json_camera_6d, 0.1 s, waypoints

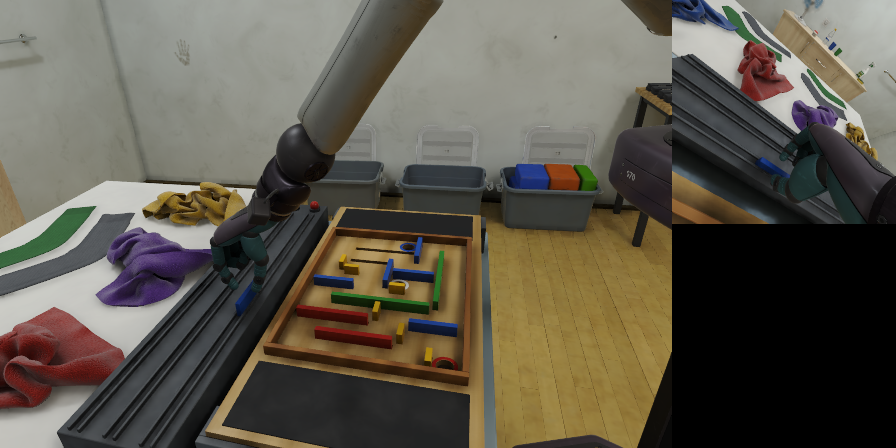R -140 91 701, 6 89 45, -96 -7 26, 12, tips 15 28 125, 15 66 125, 7 44 74, -10 40 66, -22 39 59. Base. Camera 481, -6 -89 -45
{"arm": {"position": [-0.140, 0.091, 0.701], "rotation": [-0.259, 0.453, -0.853, -0.964, -0.069, 0.256], "gripper": 0.012, "thumb": [0.015, 0.028, 0.125], "index": [0.015, 0.066, 0.125], "middle": [0.007, 0.044, 0.074], "ring": [-0.010, 0.040, 0.066], "little": [-0.022, 0.039, 0.059]}, "base": [0.000, 0.000, 0.000]}

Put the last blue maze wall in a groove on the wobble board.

{"arm": {"position": [-0.140, 0.095, 0.705], "rotation": [-0.259, 0.453, -0.853, -0.964, -0.069, 0.256], "gripper": 0.006, "thumb": [0.015, 0.034, 0.125], "index": [0.015, 0.061, 0.125], "middle": [0.007, 0.044, 0.074], "ring": [-0.010, 0.040, 0.066], "little": [-0.022, 0.039, 0.060]}, "base": [0.001, 0.001, 0.000]}
